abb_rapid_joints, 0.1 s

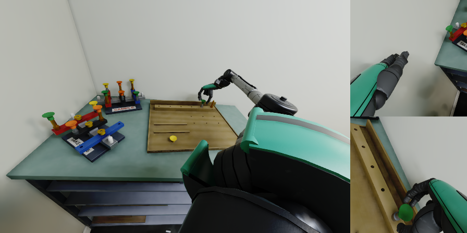R joints 125 102 -108 52 106 -64 -43, 326 -787 953, 2 0 -100, 98 -20 2, 40, tips 15 19 124, 24 73 125, 6 74 126, -10 40 66, -22 39 59. L joints 121 51 -68 125 89 -104 71, 392 125 1190, 0 1 -100, -100 0 0, 29, tips 55 -104 74, 27 -143 97, 4 -154 102, -18 -145 97, -39 -120 88. Torso joints 237. Base. Head -55 31. Camera 110 -74 1304, 41 -70 -58, -81 -57 11
T_ROB_R: MoveAbsJ [124.7,101.8,-108.2,51.9,105.8,-63.5,-42.8], vmax, fine, tool0;
T_ROB_R: g_MoveTo 39.6;
T_ROB_R: Set_thumb [14.8,19.2,124.4];
T_ROB_R: Set_index [23.9,73.5,125.4];
T_ROB_R: Set_middle [6.1,74.1,125.6];
T_ROB_R: Set_ring [-10.1,40.2,65.7];
T_ROB_R: Set_little [-21.7,39.3,59.4];
T_ROB_L: MoveAbsJ [120.9,51.1,-68.1,124.6,88.8,-104.5,71.5], vmax, fine, tool0;
T_ROB_L: g_MoveTo 29.4;
T_ROB_L: Set_thumb [55.3,-104.0,74.0];
T_ROB_L: Set_index [26.9,-143.4,96.9];
T_ROB_L: Set_middle [4.3,-153.5,101.9];
T_ROB_L: Set_ring [-17.6,-145.0,97.2];
T_ROB_L: Set_little [-39.3,-120.4,88.4];
Set_torso [236.8];
Set_base [0.0,0.0,0.0];
Set_head [-55.0,31.5];

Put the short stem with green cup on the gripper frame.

T_ROB_R: MoveAbsJ [124.6,101.7,-108.3,51.9,105.9,-63.5,-42.8], vmax, fine, tool0;
T_ROB_R: g_MoveTo 17.7;
T_ROB_R: Set_thumb [14.8,31.0,124.4];
T_ROB_R: Set_index [23.9,61.2,125.4];
T_ROB_R: Set_middle [6.1,61.3,125.6];
T_ROB_R: Set_ring [-10.2,40.6,65.4];
T_ROB_R: Set_little [-21.5,39.3,59.4];
T_ROB_L: g_MoveTo 29.5;
T_ROB_L: Set_thumb [55.4,-104.0,74.0];
T_ROB_L: Set_index [26.6,-142.7,97.5];
T_ROB_L: Set_middle [4.3,-152.7,102.7];
T_ROB_L: Set_ring [-17.6,-144.7,96.9];
T_ROB_L: Set_little [-40.3,-122.9,84.9];
Set_base [0.1,-0.1,0.0];
